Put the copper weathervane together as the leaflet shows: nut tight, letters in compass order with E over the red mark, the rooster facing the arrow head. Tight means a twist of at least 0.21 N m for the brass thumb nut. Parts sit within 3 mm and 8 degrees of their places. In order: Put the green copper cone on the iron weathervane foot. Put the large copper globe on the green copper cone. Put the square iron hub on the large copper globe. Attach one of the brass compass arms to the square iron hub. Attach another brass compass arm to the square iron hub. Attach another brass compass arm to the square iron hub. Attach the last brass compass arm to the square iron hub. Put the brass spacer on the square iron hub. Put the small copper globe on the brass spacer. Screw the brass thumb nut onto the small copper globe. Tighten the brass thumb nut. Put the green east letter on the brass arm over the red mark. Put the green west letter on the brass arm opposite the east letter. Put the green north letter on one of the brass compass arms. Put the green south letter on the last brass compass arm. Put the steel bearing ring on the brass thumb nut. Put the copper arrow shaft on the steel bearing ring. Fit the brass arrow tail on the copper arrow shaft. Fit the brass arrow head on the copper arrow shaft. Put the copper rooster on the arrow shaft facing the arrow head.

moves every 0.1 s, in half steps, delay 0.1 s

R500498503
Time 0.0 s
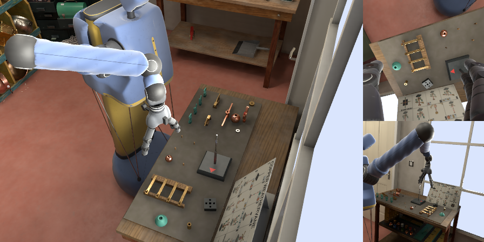C546 R471770489501600500568500573152t500408677i515590678m485590678e362661497

R500494503
R499488504e497496498
R499480504e498488496
R499472504e498478496
R500464503e498472496
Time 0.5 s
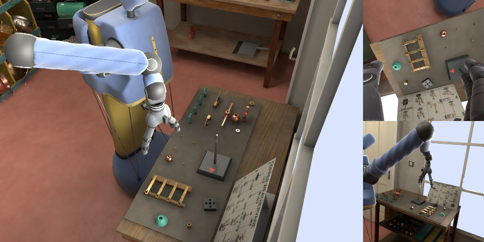C546 R471768489501600500568500573152t500408677i515590678m485590678e362660497

R500456503e498466496
R500450503e497460498
R500444503e497456500
R499446504e497458500
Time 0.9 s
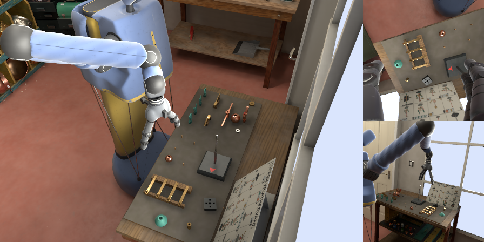C546 R471759489501600500568500573152t500408677i515590678m485590678e362651497

R499452504e497462498
R500456503e498464496
R500456503e500464497
R500458503e498464496
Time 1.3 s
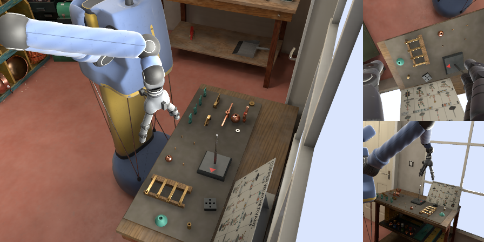C546 R470749489501600500568500573152t500408677i515590678m485590678e362642497

R499456504e498462496
R499454504e498462496
R499454504e498462496
R502454504e498462496
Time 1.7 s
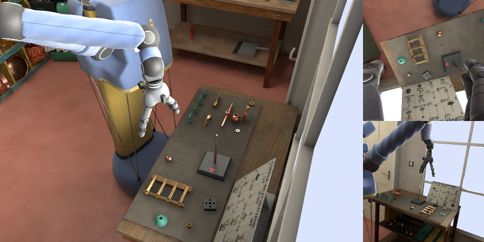C546 R470740489501600500568500573152t500408677i515590678m485590678e362633497

R502456504e498462496
R499458504e498464496
R499456504e498464496
R499454504e498464496
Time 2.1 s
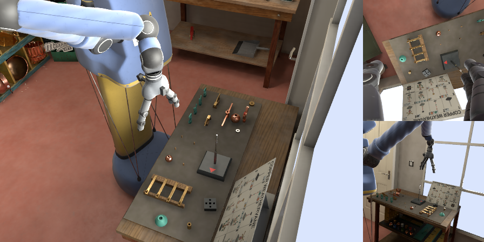C546 R471731489501600500568500573152t500408677i515590678m485590678e362624497

R500454503e497462498
R500456503e498464496
R499456504e498464496
R499458504e498464496
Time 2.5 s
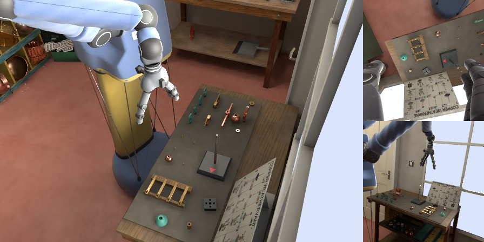C546 R471722489501600500568500573152t500408677i515590678m485590678e362615497

R499456504e498464496
R500456503e498464496
R500454503e498464496
R501454506e498462496
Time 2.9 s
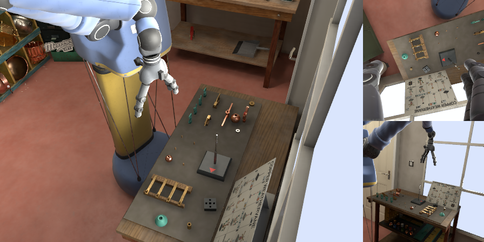C546 R470714489501600500568500573152t500408677i515590678m485590678e362606497

R501454506e498462496
R499454504e498462496
R499456504e498462496
R500458503e498464496
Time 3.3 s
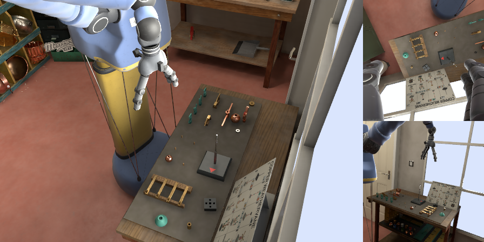C546 R470704489501600500568500573152t500408677i515590678m485590678e362597497

R500462503e499468494
R499470504e499472492
R499478504e497482493
R499486504e498494496
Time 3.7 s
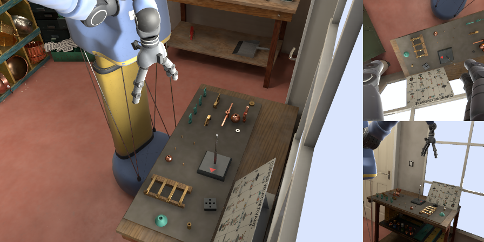C546 R470697489501600500568500573152t500408677i515590678m485590678e362588497

hold
hold
hold
B500498503
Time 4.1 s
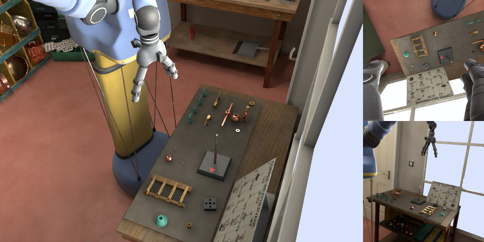C546 R470695489501600500568500573152t500408677i515590678m485590678e362587497

B498493510
R500498503 B497485521
B495476532
B494469542
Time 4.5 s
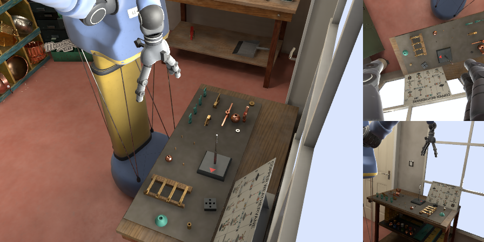C546 R474695490501600500565500576152t500408677i515590678m485590678e364587493

B494464549
B493460554
B492458558
B493457559
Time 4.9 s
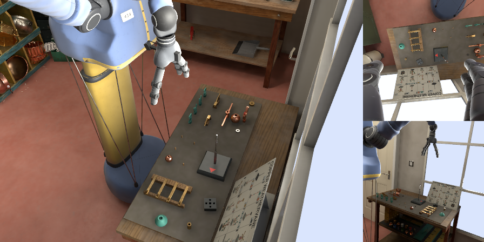C546 R486696488501600500553500585152t500408677i515590678m485590678e376587477

B493458557
B493462553
B494467546
B495472538
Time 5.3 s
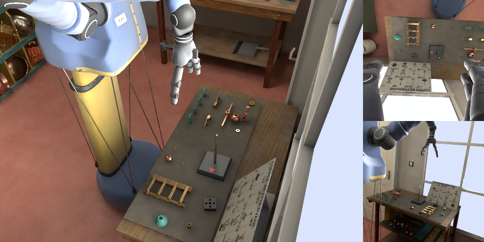C546 R499696490501600500538500592152t500408677i515590678m485590678e393587462

B496480528
B498488517
hold
hold
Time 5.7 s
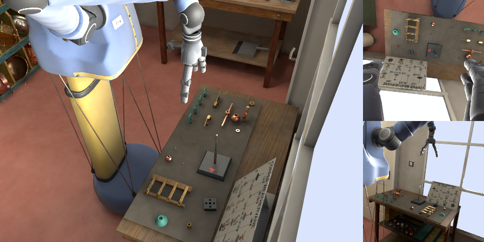C546 R505696492501600500531500595152t500408677i515590678m485590678e403587455

hold
hold
hold
hold
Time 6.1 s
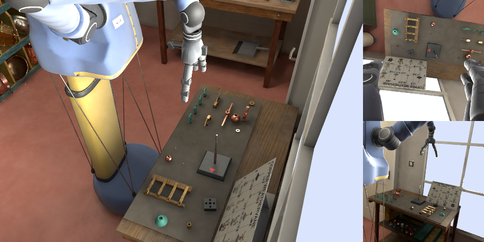C546 R505695493501600500531500595152t500408677i515590678m485590678e403587454

hold
hold
hold
hold
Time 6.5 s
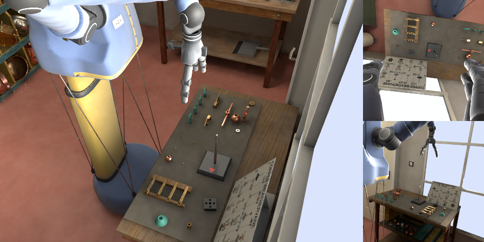C546 R505695492501600500532500595152t500408677i515590678m485590678e403587454

hold
hold
hold
hold
hold
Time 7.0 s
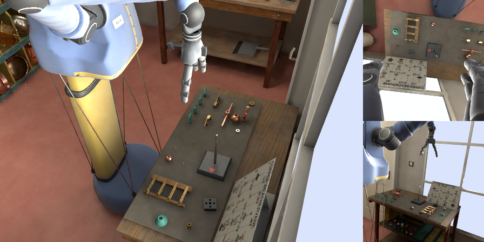C546 R505695492501600500532500595152t500408677i515590678m485590678e403587454

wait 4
R497498500
R497496498
R496496495
R494496491498500499500
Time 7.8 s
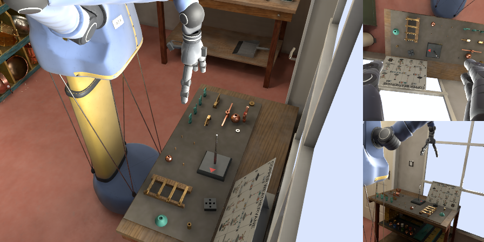C546 R505695492501600500532500595152t500408677i515590678m485590678e403587454

R492494487
R491494484500500497500e482504495
R491494479498500496500e479504495
R488494475e477506494
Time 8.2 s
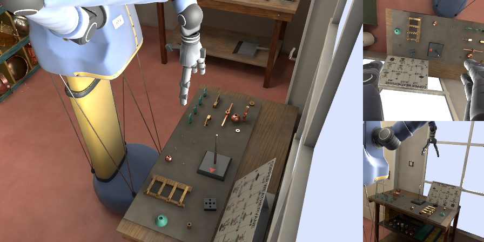C546 R504695488502600500532500595152t500408677i515590678m485590678e400588453

R486494471497498498500e475508494
R487494466497498498500e473508493
R484494464497498498500e469510493
R483492461498500496500e466510493
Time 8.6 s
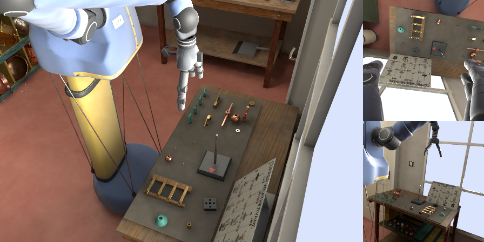C546 R501694481504600498531500595152t500408677i515590678m485590678e394588452

R480494459498500496500e464510492
R478494455495498497500e462512491
R476496454495498497500e462514491
R474498453495498497500e460516491
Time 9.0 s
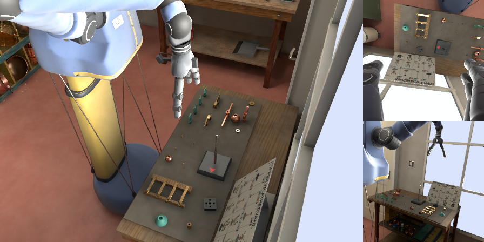C546 R498694471507600497530501595152t500408677i515590678m485590678e386590451

R471498450497498498500e458518490
R468500448497498498500e455520491
R466502447495498497500e454520492
R464504448495496497500e452524491
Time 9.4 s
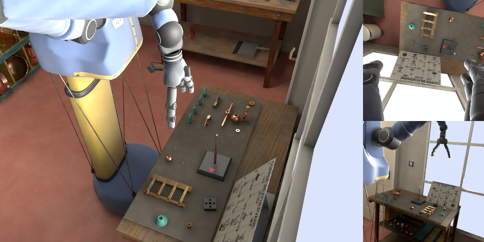C546 R492694459509599496528502596152t500408677i515590678m485590678e377593449

R462506446497496498500e454526489
R462508446497496498500e455528491
R461512448497496498500e456530489
R458514449496496499500e456532489
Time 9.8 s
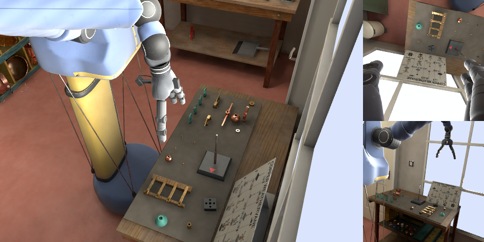C546 R485696446512599494525503597152t500408677i515590678m485590678e366598447

R458518449496494499500e456536489
R457522453496494499500e456538489
R457524453497494498500e456540489
R456528455497494500500
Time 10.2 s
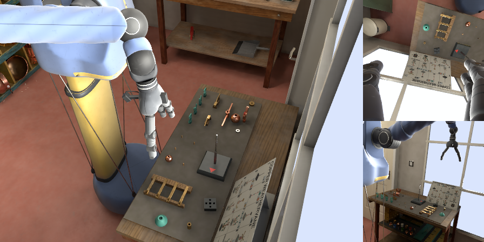C546 R477701434514599493521504598152t500408677i515590678m485590678e357605445

R457532457497492500500
R459534461497490500500
R461538465497490500500
R463540466499490502500e470552487
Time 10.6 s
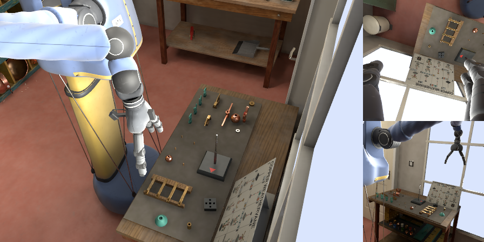C546 R468708424515599493515504599152t500408677i515590678m485590678e348614443

R463544469499490502500e472558485
R465546473499488502500e473556486
R467548477499488502500e478554487
R471550479499488502500e482554487
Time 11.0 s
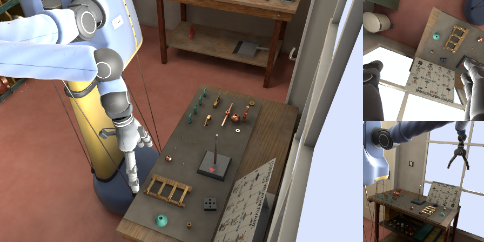C546 R460718416515599494507505600152t500408677i515590678m485590678e341625440

R474552482499486502500e485554487
R478552487499486502500e489552488
R481554489500484503500e492552487
R483554493500484503500e495556487
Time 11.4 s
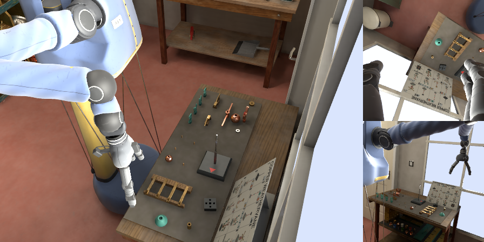C546 R455730411514599496496505600152t500408677i515590678m485590678e337635438

R487552494499484504500e498552486
R488552496498482503500e502552487
R491554499499482504500e502550487
R494552501500482503500e506548487
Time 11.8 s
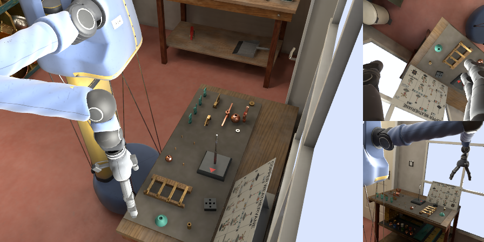C546 R452742409512599498483504599152t500408677i515590678m485590678e337646435

R496550502500482503500e508546489
R499548504499482502500e510544490
R501546506498482503500e512540489
R503544507499482504500e514542488
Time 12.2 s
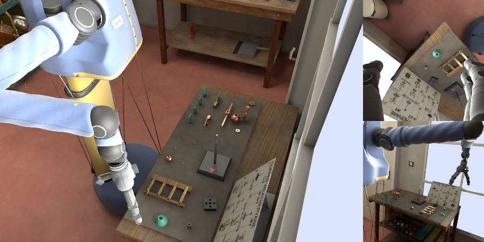C546 R452754409511599500470503595152t500408677i515590678m485590678e338656433

R504542508500482503500e515540489
R507538507500480503500e517532490
R506536509498480503500e521530491
R508534510498482503500e521530491
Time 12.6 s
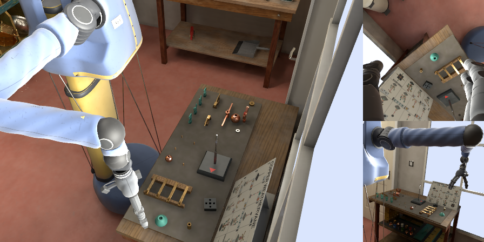C546 R453764410508600502457502590152t500408677i515590678m485590678e341664431

R509530509498484503500e517530490
R507530507498484503500
R509528509499484502500
R509526509500484503500
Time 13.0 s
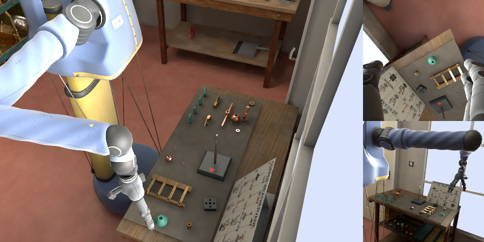C546 R455772411505600501445502584152t500408677i515590678m485590678e345669429

R509522509500484503500
R510520510498486503500
R509516509498488503500
R507514507499488502500
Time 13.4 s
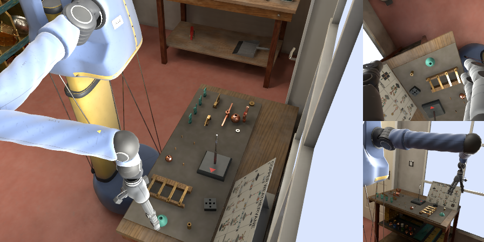C546 R457777412503600502436501577152t500408677i515590678m485590678e349673428

R507512507499488502500
R505512506499490502500
R507510505499492502500
R504508505499492502500
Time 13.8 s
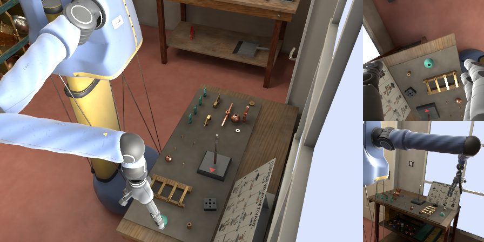C546 R458781413501600501429500571152t500408677i515590678m485590678e352676427

R504504505499492502500
R504504505499494502500
R504502505499496502500
R501500506
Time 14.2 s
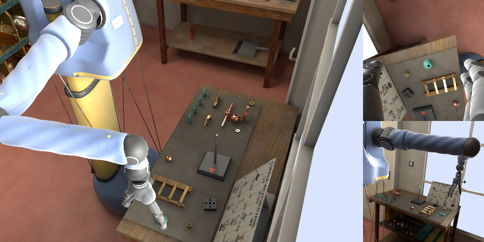C546 R459783413500600501426500567152t500408677i515590678m485590678e355677426

R499498504498498499500
hold
hold
hold
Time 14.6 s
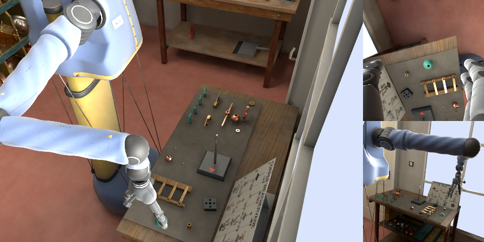C546 R460784414500600500425500566152t500408677i515590678m485590678e355678426

hold
R498494503
hold
hold
R499496504
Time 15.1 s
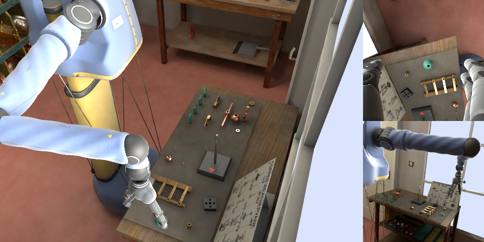C546 R460783414500600500425500566152t500408677i515590678m485590678e355677426

hold
Rt500501500i500499500m500499500
R502488511503500500500t500509500i500491500m500491500
R505476521508500496500t500512500i500488500m500488500
R514492539516498491500t500511500i500489500m500489500
R523526558525498486500t500509499i500490499m500490499
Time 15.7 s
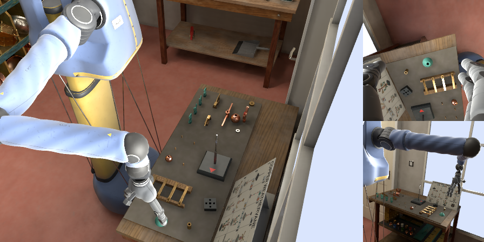C546 R460781416501600503425499566143t500416677i515582679m485582679e354677426

R528560568530498485500t500507500i500489500m500489500
R526578564530498485500t500506500i500489500m500489500
R523590558526498484500t500506500i500488500m500488500
R518598547522500486500t500507500i500489500m500489500
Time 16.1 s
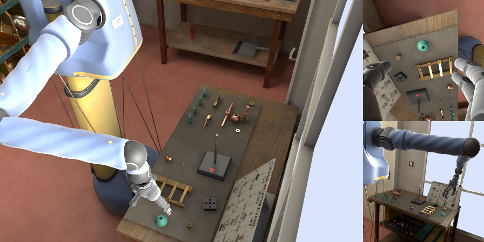C546 R466792429510597522423493564121t500426677i515569678m485569678e354678426

R512604535517502490500t500507500i500489500m500489500
R506608526510500492500t500508500i500489500m500489500
R501606516t500508500i500488500m500488500
R500600507t500509500i500488497m500488497
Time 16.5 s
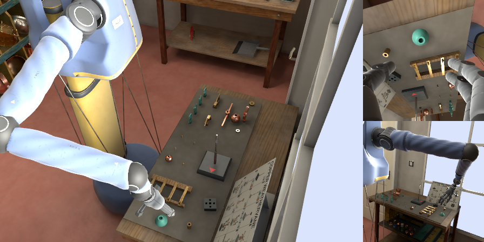C546 R469814437515593534422490562099t500434677i515556678m485556678e359686426

R499584504500502497500t500509499i500488491m500488491
R498562503t500509499i500488485m500488485
R496536502t500509500i500495493m500495493
Rt500512494i500497493m500497493
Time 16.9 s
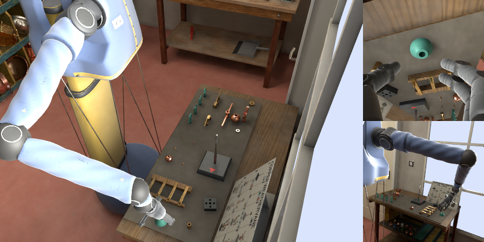C546 R469833437516592535422490562072t500445676i515540670m485540670e363694426

Rt500512489
R499496502t500511488
R499498502t500505492
Rt500503497
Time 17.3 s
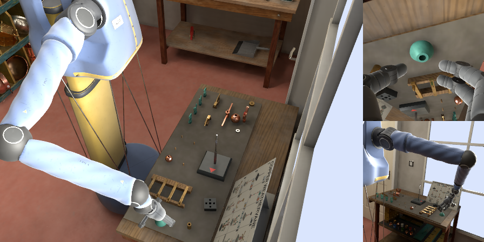C546 R469835437517592535422491562055t500459667i515537663m485537663e364695426

Rt500502503i500496499m500496499
R499498502t500498502i500500499m500500499
Rt500500499i500499500m500499500
Rt500500495i500502500m500502500
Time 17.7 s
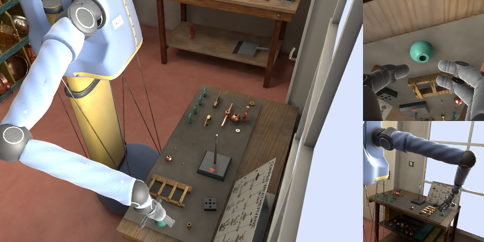C546 R469835437517592534422491563050t500462666i515535663m485535663e364695426

Rt500501496
hold
R499500502
R499518502
R499534504
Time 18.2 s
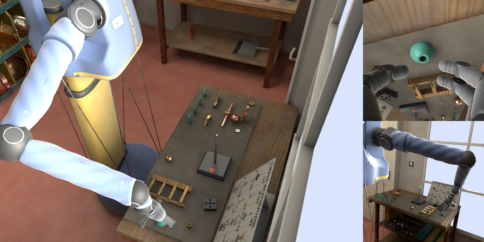C546 R469836437517592534422491563052t500462661i515537663m485537663e364695426

R499538504
R499534504
R498530503e517518500
R498524503
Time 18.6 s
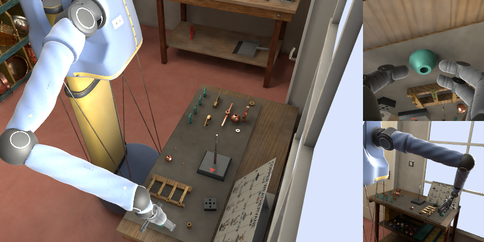C546 R469844437517592535422491562052t500462661i515537663m485537663e366700426

R500510500
hold
Rt500499501
hold
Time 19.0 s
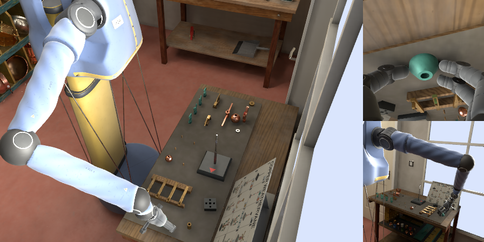C546 R469847437517592534422491562051t500463661i515537663m485537663e368701426

Rt500502498i500497497m500497497
Rt500504499i500496499m500496499
R498500503t500508498i500493498m500493498
Rt500509497i500493498m500493498
Rt500505499i500495499m500496499
